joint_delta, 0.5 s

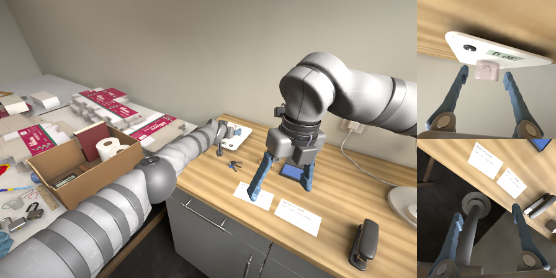R joints 101 40 -81 117 -119 124 20, 425 -136 1091, 0 0 -100, 28 -96 0, 124. L joints 77 -10 -85 15 -129 22 -160, 904 -26 951, 84 -26 -47, 29 96 0, 90. Camera 108 7 1445, 82 7 -57, 8 -100 0

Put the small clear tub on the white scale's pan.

L555590315699402536790508
